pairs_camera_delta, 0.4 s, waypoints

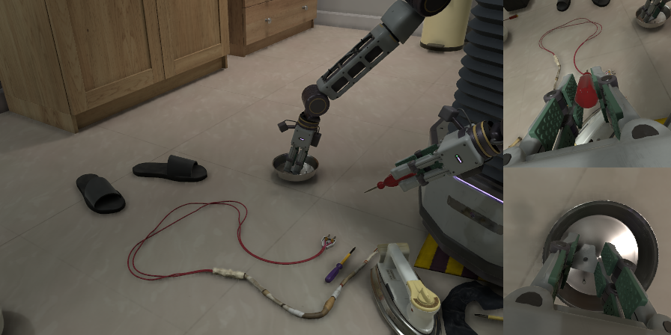R 136 -8 1466, -21 81 54, 33 -46 82, 34. L 310 13 920, -64 38 66, 51 -43 74, 23. Camera 756, -2 -87 -49

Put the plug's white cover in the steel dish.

R: position x=+0 y=+2 z=+2 grip=-4 | L: position x=+0 y=+0 z=+0 rotation rx=+0.0 ry=+0.0 rz=+0.0 grip=-23
